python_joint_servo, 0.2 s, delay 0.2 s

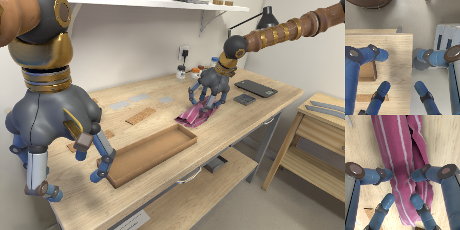R joints 62 65 -121 105 38 -60 -71, 631 -280 953, 32 0 -95, -67 71 -23, 55, tips 0 -39 176, 36 0 175, 0 36 176, -36 0 176. L joints 79 65 -114 123 56 -85 4, 484 332 1049, 0 0 -100, -70 72 0, 80, tips 0 50 179, 49 0 179, 0 -50 179, -50 0 179. Torso joints 618. Base. Camera 161 407 1367, 59 -63 -51, -68 -72 10
right.servo_j([1.085, 1.136, -2.117, 1.829, 0.659, -1.049, -1.244])
right.gripper.move(0.055)
right.move_thumb(0.000, -0.039, 0.176)
right.move_index(0.036, 0.000, 0.175)
right.move_middle(0.000, 0.036, 0.176)
right.move_ring(-0.036, 0.000, 0.176)
left.servo_j([1.384, 1.133, -1.993, 2.138, 0.977, -1.482, 0.079])
left.gripper.move(0.080)
left.move_thumb(0.000, 0.050, 0.179)
left.move_index(0.049, 0.000, 0.179)
left.move_middle(0.000, -0.050, 0.179)
left.move_ring(-0.050, 0.000, 0.179)
torso.move(0.618)
base.move(0.000, 0.000, 0.000)

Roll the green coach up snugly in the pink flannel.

right.servo_j([0.943, 1.206, -2.003, 1.675, 1.068, -1.163, -1.442])
right.gripper.move(0.074)
right.move_thumb(0.000, -0.046, 0.178)
right.move_index(0.046, 0.000, 0.179)
right.move_middle(0.000, 0.046, 0.179)
right.move_ring(-0.046, 0.000, 0.179)
left.servo_j([1.385, 1.133, -1.994, 2.138, 0.976, -1.481, 0.078])
base.move(0.000, 0.000, 0.001)
